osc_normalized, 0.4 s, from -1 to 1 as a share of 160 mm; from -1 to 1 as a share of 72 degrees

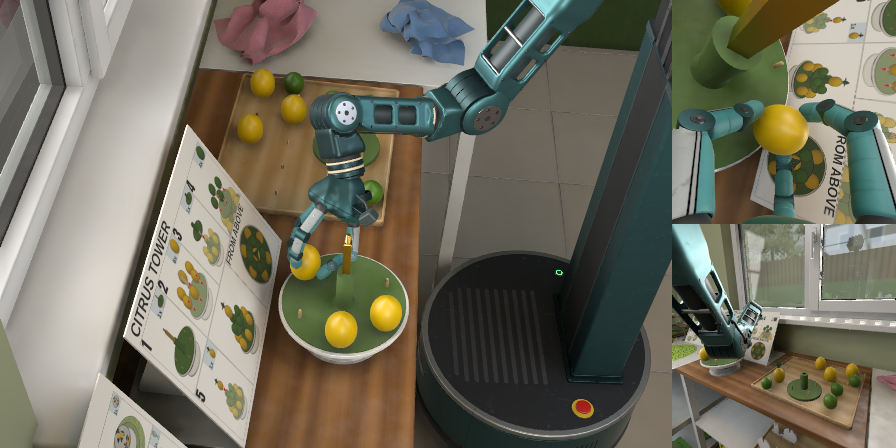R 531 335 116, 44 57 -69, 90 -25 37, 44, tips 0 -31 151, 22 13 150, -29 17 152. Base. Camera 504 1354 1320, -1 -68 -74, -100 -2 4

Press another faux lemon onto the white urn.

[-0.002, 0.001, -0.135, 0.003, -0.006, -0.004, 0.61, 0.000, 0.000, 0.000, 0.002, 0.004, 0.009, 0.006, -0.006, -0.005, 0.000, 0.000, 0.000]
